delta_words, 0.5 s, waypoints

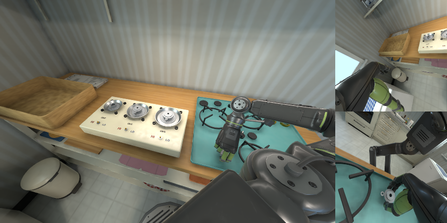R 251 474 234, 0 100 -1, -47 0 -88, 32, tips 15 23 124, 24 70 125, 6 70 125, -9 40 60, -21 39 54. L -478 72 -45, 0 100 0, 52 0 -85, 96, tips 15 12 123, 21 -106 124, 4 -106 125, -13 -107 122, -28 -104 102. Base. Head -32 43. Camera 1361, 0 68 73, 100 0 0

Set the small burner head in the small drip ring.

R left 67 up 71 away 33 cw 12 close 15t501521494i498489497m500489496r499501497l500502497 L right 0 B500500500
